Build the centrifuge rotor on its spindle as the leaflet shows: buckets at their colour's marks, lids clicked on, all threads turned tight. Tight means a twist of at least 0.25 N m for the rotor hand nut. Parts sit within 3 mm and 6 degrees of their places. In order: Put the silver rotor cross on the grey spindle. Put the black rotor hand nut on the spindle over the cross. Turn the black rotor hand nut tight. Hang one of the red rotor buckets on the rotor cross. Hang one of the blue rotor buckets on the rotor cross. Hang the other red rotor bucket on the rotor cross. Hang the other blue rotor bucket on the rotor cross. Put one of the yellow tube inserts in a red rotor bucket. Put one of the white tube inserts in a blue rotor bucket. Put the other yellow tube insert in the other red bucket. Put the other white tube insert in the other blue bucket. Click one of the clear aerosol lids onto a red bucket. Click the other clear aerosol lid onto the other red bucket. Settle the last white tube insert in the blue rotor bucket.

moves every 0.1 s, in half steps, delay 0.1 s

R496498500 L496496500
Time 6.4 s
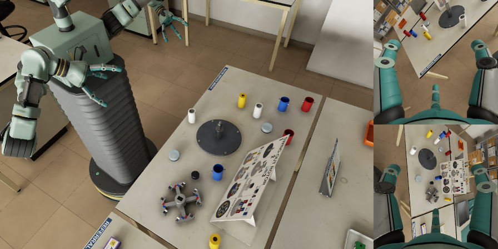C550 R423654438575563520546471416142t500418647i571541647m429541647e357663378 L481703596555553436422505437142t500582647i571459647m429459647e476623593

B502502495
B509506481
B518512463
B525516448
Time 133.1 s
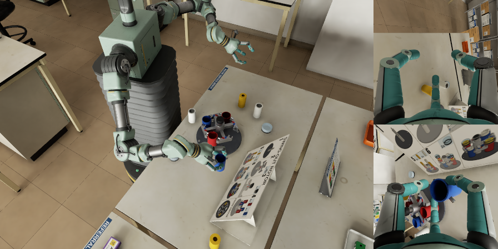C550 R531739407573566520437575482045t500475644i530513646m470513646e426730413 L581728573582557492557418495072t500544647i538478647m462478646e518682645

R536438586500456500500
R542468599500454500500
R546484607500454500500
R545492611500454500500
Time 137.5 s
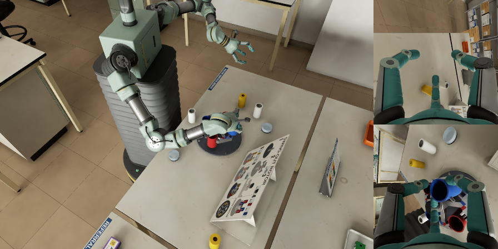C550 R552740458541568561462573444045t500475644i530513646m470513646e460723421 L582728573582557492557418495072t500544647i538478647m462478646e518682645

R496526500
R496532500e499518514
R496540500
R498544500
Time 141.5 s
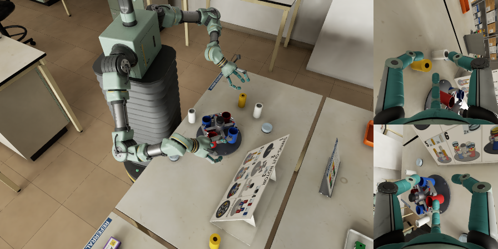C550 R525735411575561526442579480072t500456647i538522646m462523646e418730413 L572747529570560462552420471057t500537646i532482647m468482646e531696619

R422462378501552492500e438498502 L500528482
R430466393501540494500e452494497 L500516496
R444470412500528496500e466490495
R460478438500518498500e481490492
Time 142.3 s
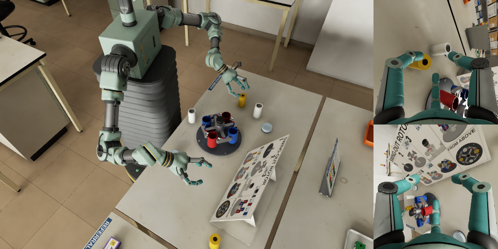C550 R508728384582557500443582500072t500456647i538522646m462523646e407729413 L572752525569560460552420470057t500537646i532482647m468482646e532698617

hold
hold
hold
hold
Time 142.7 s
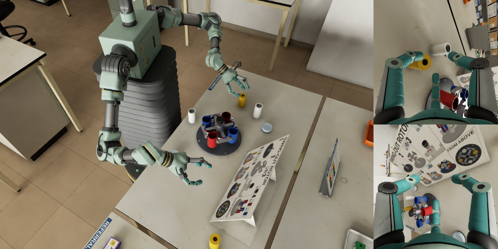C550 R508727384582557500443582500072t500456647i538522646m462523646e406729413 L572752525569560460552420470057t500537646i532482647m468482646e532698617

R500498504
R499498506
hold
hold
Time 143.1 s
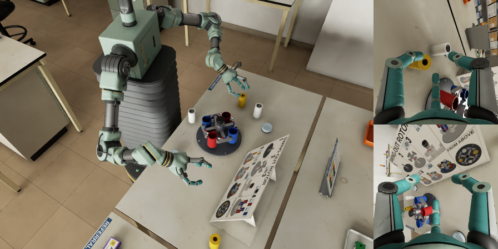C550 R508728384582557500443582500072t500456647i538522646m462523646e406729413 L572752525569560460552420470057t500537646i532482647m468482646e532698617

hold
hold
hold
hold
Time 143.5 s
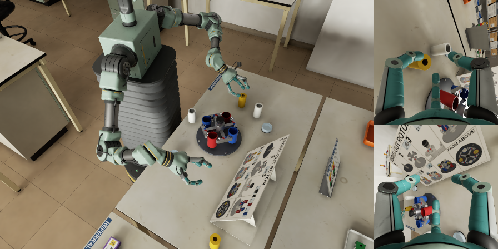C550 R508728384582557500443582500072t500456647i538522646m462523646e406729413 L572752525569560460552420470057t500537646i532482647m468482646e532698617

hold
hold
hold
hold
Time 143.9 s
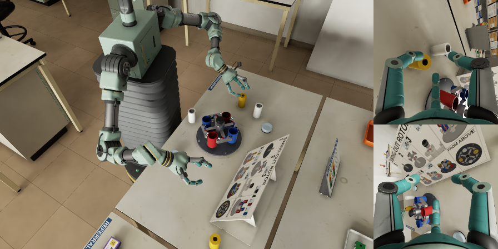C550 R508728384582557500443582500072t500456647i538522646m462523646e406729413 L572752525569560460552420470057t500537646i532482647m468482646e532698617

hold
hold
hold
hold
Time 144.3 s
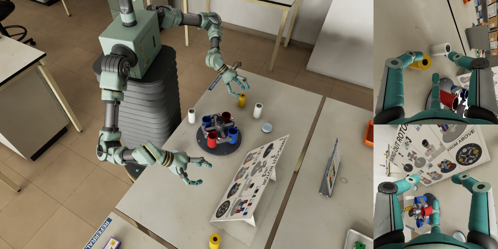C550 R508728384582557500443582500072t500456647i538522646m462523646e406729413 L572752525569560460552420470057t500537646i532482647m468482646e532698617

hold
hold
L502502500
L506510499
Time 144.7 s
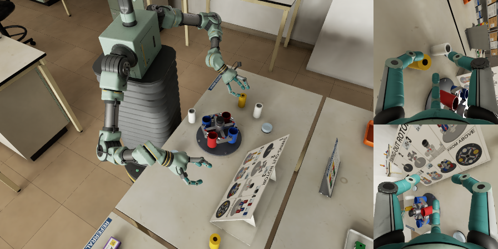C550 R508728384582557500443582500072t500456647i538522646m462523646e406729413 L572752525569560460552420470057t500537646i532482647m468482646e532698617

L511524495
L515534493
L513540495
L506540499
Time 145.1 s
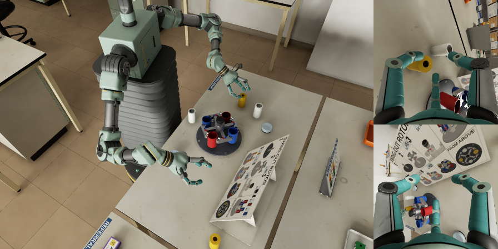C550 R508728384582557500443582500072t500456647i538522646m462523646e406729413 L574756524569560460552420470058t500537646i532482647m468482646e532700615

L502532500
L498520502t500496500i496502500m503502500
Lt500489500i490506500m510506500
L498500502t500489500
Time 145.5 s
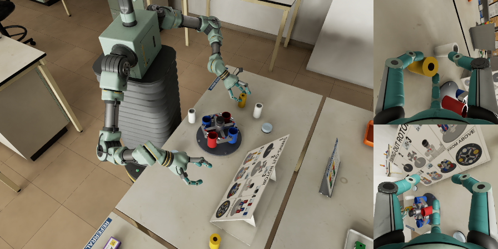C550 R508728384582557500443582500072t500456647i538522646m462523646e406729413 L575762524569560460552420470056t500536646i531482647m469482646e531703614

Lt500499500i498501500m501501500
Lt500498499i494503498m505502498
Lt500495497i489505495m510505495
Lt500492497i487506495m512506495
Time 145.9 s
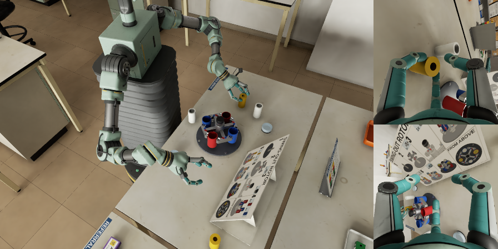C550 R508728384582557500443582500072t500456647i538522646m462523646e406729413 L575762524569560460552420470042t500528646i526486647m473486646e531703614

Lt500495498i488505495
Lm511504497
Li489503496
hold
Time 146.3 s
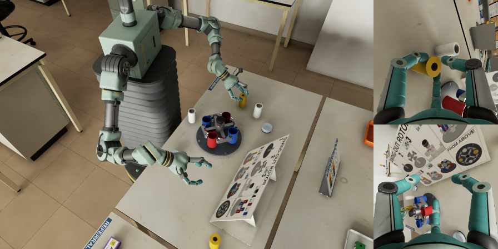C550 R508728384582557500443582500072t500456647i538522646m462523646e406729413 L575762524569560460552420470035t500521643i525489645m474489645e531703614

L500496504
hold
hold
hold
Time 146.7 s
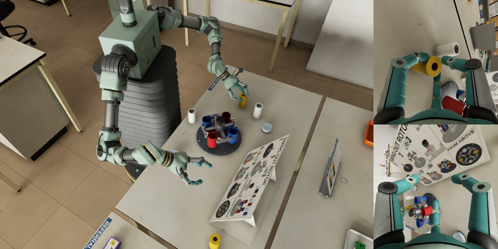C550 R508728384582557500443582500072t500456647i538522646m462523646e406729413 L575762524569560460552420470035t500521643i525490645m474489645e531703614

hold
hold
hold
L498482502
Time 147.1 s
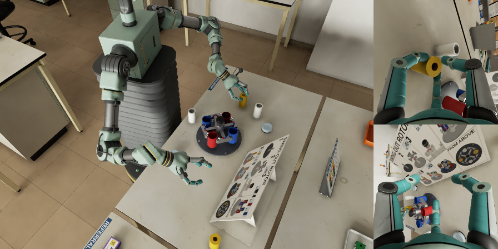C550 R508728384582557500443582500072t500456647i538522646m462523646e406729413 L575762524569560460552420470035t500521643i525490645m474489645e531703614

L498462502
L498426502500502500500
L498396502500506500500e519430516
L494372497500510500500
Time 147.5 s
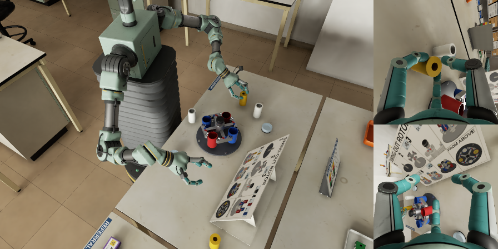C550 R508728384582557500443582500072t500456647i538522646m462523646e406729413 L575757524569560460552420470035t500521643i525490645m474489645e532700615

L489366489500512502500
L470384463502514502500
L450408435502516502500
L433444409502518502500
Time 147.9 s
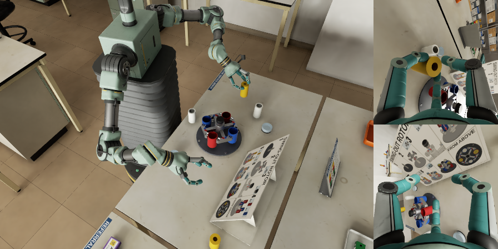C550 R508727384582557500443582500072t500456647i538522646m462523646e406729413 L574737522566561456551420467035t500521643i525490645m474489645e535687617

L424470394502518502500
L419488387500518500500
L417494387500518500500
L418498391500516500500
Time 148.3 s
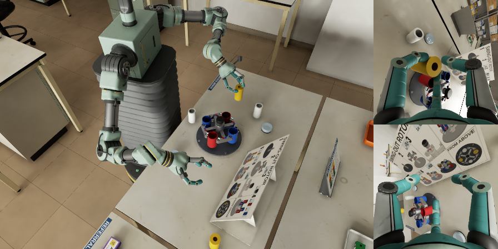C550 R508728384582557500443582500072t500456647i538522646m462523646e406729413 L562730505561562450548421461035t500521643i525490645m474489645e540684603

L422498396500514502500
L434506415
L450514437500506500500
L471520465500504500500
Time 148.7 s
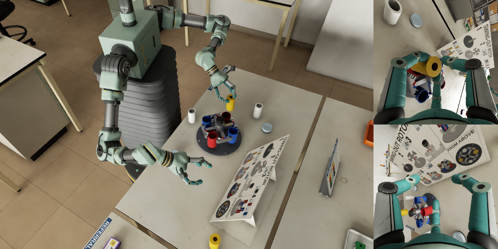C550 R508728384582557500443582500072t500456647i538522646m462523646e406729413 L549730487556562446545422457035t500521643i525490645m474489645e541687585

L485520486
hold
hold
hold
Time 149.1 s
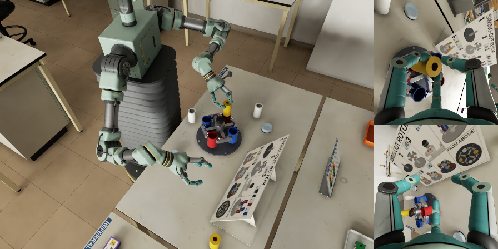C550 R508728384582557500443582500072t500456647i538522646m462523646e406729413 L546734483555562445544422456035t500521643i525490645m474489645e541690580

L498498502
hold
hold
hold
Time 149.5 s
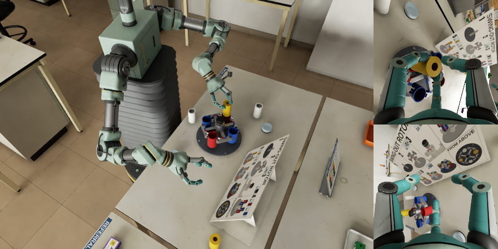C550 R508728384582557500443582500072t500456647i538522646m462523646e406729413 L546734483555562445544422456035t500521643i525490645m474489645e541690579

hold
hold
hold
hold
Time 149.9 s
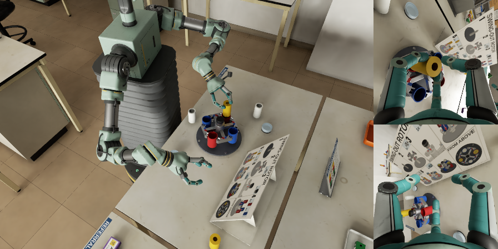C550 R508728384582557500443582500072t500456647i538522646m462523646e406729413 L546734483555562445544422456035t500521643i525490645m474489645e541690580

hold
hold
hold
hold
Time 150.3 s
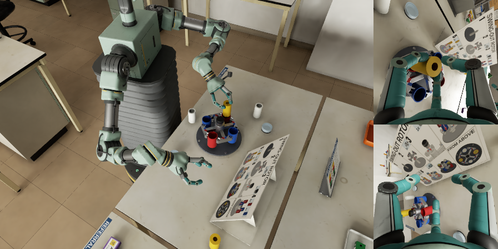C550 R508728384582557500443582500072t500456647i538522646m462523646e406729413 L546734483555562445544422456035t500521643i525490645m474489645e541690580

hold
hold
L500498504500500502500
L499502506498500504500
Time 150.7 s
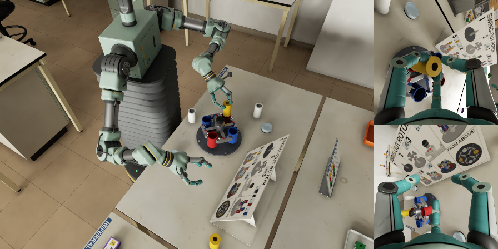C550 R508728384582557500443582500072t500456647i538522646m462523646e406729413 L546734483555562445544422456035t500521643i525490645m474489645e541690580

L501506506
L499510506
L500512504500500502500
L498512504
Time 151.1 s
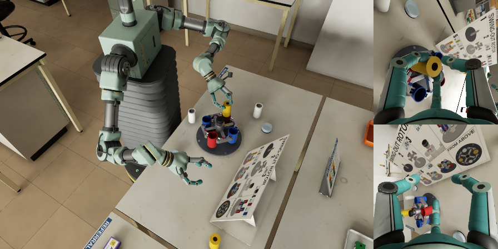C550 R508728384582557500443582500072t500456647i538522646m462523646e406729413 L546736483554563444545422457035t500521643i525490645m474489645e540691581

L498512504
L498510504
L498508504
hold
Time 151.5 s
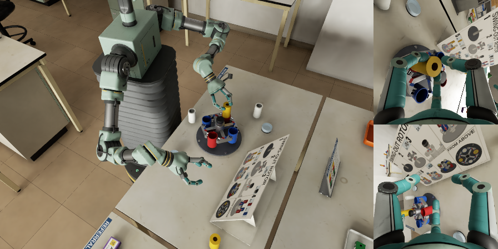C550 R508728384582557500443582500072t500456647i538522646m462523646e406729413 L546738483554563444546423456035t500521643i525490645m474489645e540693581

hold
hold
hold
hold
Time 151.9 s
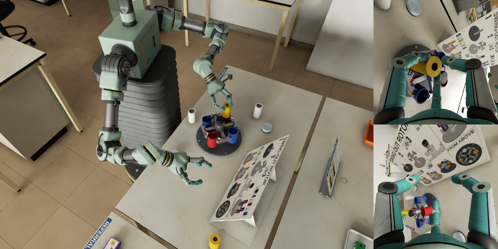C550 R508728384582557500443582500072t500456647i538522646m462523646e406729413 L546739483554563444546423456035t500521643i525490645m474489645e540693581

L498504502
L500512502
L500524502
L500532502
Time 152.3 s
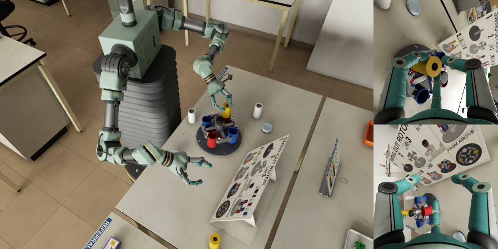C550 R508728384582557500443582500072t500456647i538522646m462523646e406729413 L546740483554563444546423456035t500521643i525490645m474489645e539694581

L498538502
L498542502
L498542502
L500540502
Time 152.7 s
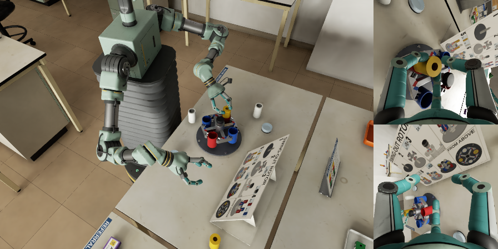C550 R508728384582557500443582500072t500456647i538522646m462523646e406729413 L546747483554563444546423456035t500521643i525490645m474489645e538699581

L498536502t500505501i494500498m506500498
L500530502t500512502i503495500m498495500
L500520502t500517503i509491501m492492501
L500510502i509491501m492492501
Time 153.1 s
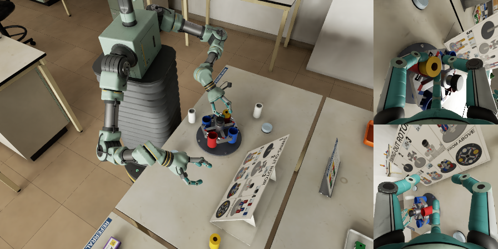C550 R508728384582557500443582500072t500456647i538522646m462523646e406729413 L546753483554563444546423456040t500526644i526488646m473487646e537702581

L500504502i509491501m491492501
L502496500i506494501m496497501
L502490500i501499500m499499500
L500490500m501501500
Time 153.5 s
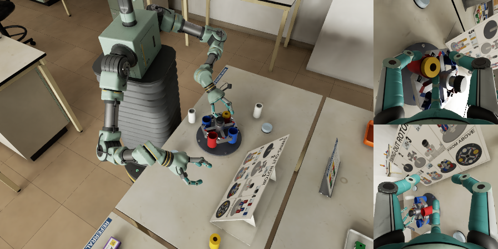C550 R508728384582557500443582500072t500456647i538522646m462523646e406729413 L546754483554563444546423456064t500539646i535479646m465480646e537703581

hold
L498494502i499501500
hold
hold
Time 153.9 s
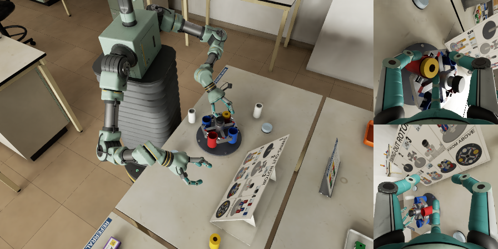C550 R508728384582557500443582500072t500456647i538522646m462523646e406729413 L547753483554563444546423456063t500539647i535480646m465480647e537702581

hold
hold
hold
hold
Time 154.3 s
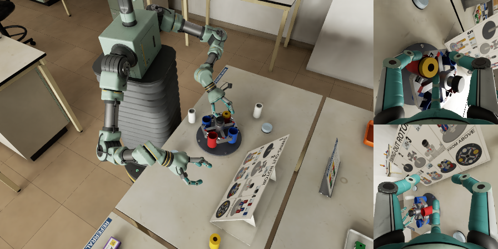C550 R508728384582557500443582500072t500456647i538522646m462523646e406729413 L547753483554563444546423456063t500539647i534480646m466480647e537702581

L495484506
L487468511500502500500
L462456522500514500500
L432454535498530498500t500498500i498502500m502501500
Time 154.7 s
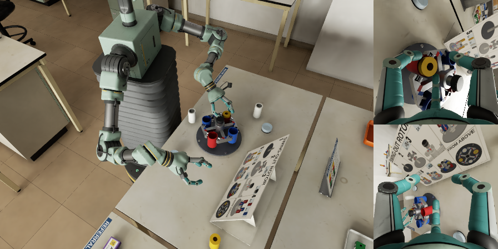C550 R508728384582557500443582500072t500456647i538522646m462523646e406729413 L546750483553563444546423456063t500539647i534480646m466480647e538700582

L409468543498548498500t500497499i496503499m504502499
L401482544498562498500t500498500i498501500m502501500
L403496543498572498500t500497499i496502499m504502499
L408500539498576498500t500500501i500499501m500500501
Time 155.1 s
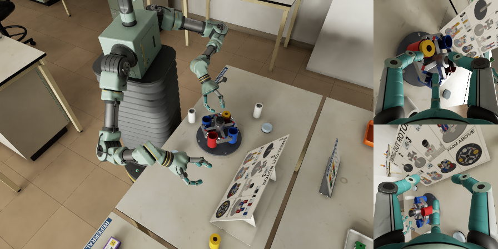C550 R508728384582557500443582500072t500456647i538522646m462523646e406729413 L533746488540563433534422448057t500537646i532482646m468482646e539697591

L410502537496578498500
L408502537496576498500
L404502539496574500500
L402504538496570500500
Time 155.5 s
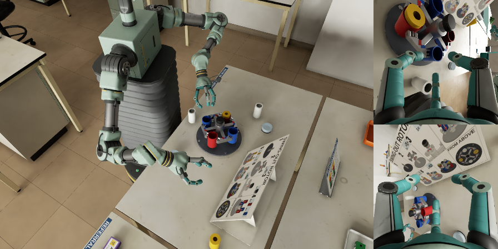C550 R508728384582557500443582500072t500456647i538522646m462523646e406729413 L517746494509561422508421439058t500537647i532481647m468482647e539689601

L413512530498556500500
L428524521498540500500
L453526509
L474524503
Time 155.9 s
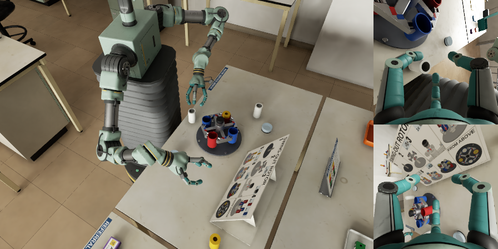C550 R508728384582557500443582500072t500456647i538522646m462523646e406729413 L501749499482560422486420442058t500537647i532481647m468482647e540684602

L490514501
hold
hold
hold
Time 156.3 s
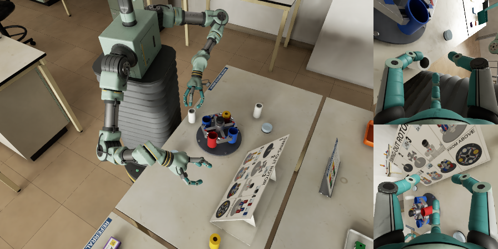C550 R508728384582557500443582500072t500456647i538522646m462523646e406729413 L499752499480560423485420442058t500537647i532481647m468482647e540686601

L498504498
L497512494
L495526487
L495536485
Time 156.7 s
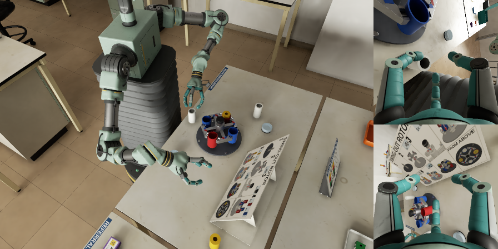C550 R508728384582557500443582500072t500456647i538522646m462523646e406729413 L499753499480560423485420442058t500537647i532481647m468482647e540687601

L495542487
L497542494
L498532500
L498520502t500495500i496503500m504502500
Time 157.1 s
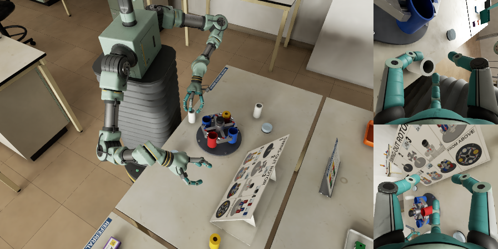C550 R508728384582557500443582500072t500456647i538522646m462523646e406729413 L498759496480560423485420442058t500537647i532481647m468482647e539693598

Lt500488500i489507500m511506500
L498500502t500496499i496503499m505503499
L500496502t500497500i499501500
Lt500498499i496502498m504502498
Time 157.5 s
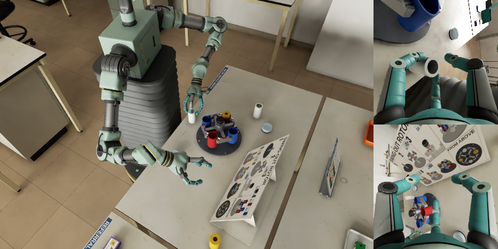C550 R508728384582557500443582500072t500456647i538522646m462523646e406729413 L498762496480560423485420442045t500528647i527485647m473485647e538695598

Lt500493498i490505497m509505497
Lt500490497i486507495m514507496
Lt500491497i485507495m515507495
hold
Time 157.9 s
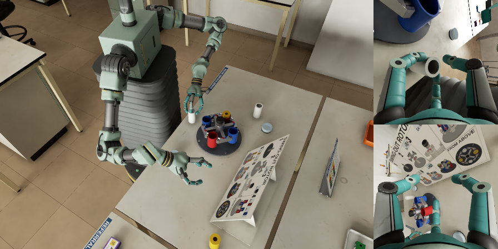C550 R508728384582557500443582500072t500456647i538522646m462523646e406729413 L498762496480560423485420442039t500523645i527487646m474487646e538695598

hold
hold
hold
L498484502
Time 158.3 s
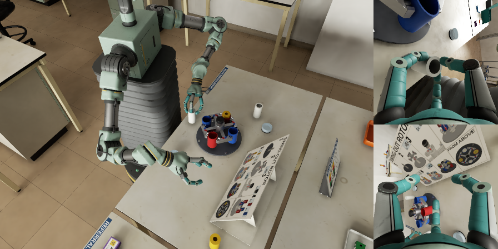C550 R508728384582557500443582500072t500456647i538522646m462523646e406729413 L498762496480560423485420442033t500518643i527490646m474490646e538695598

L498466502
L498430502500494500500
L498402502502486500500
L500378500502476500500
